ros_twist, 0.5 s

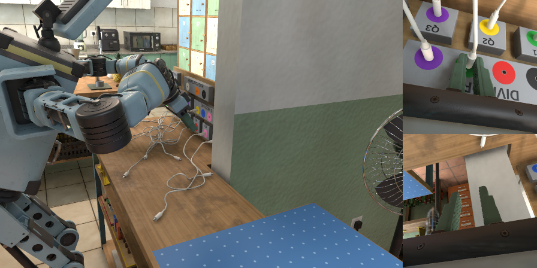R 483 -330 234, 57 0 -82, 1 100 0, 28. L 703 286 154, 55 0 -83, 0 100 0, 12. Base. Camera 65 -1217 568, 43 83 -35, 89 -45 3

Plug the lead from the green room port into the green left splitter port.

right_twist: {linear: {x: 0.000, y: 0.000, z: 0.000}, angular: {x: 0.00, y: 0.00, z: 0.00}}
right_gripper: {position: 0.028}
left_twist: {linear: {x: 0.036, y: 0.001, z: -0.001}, angular: {x: 0.00, y: 0.00, z: 0.00}}
left_gripper: {position: 0.000}
cmd_vel: {linear: {x: -0.002, y: 0.000}, angular: {z: 0.003}}
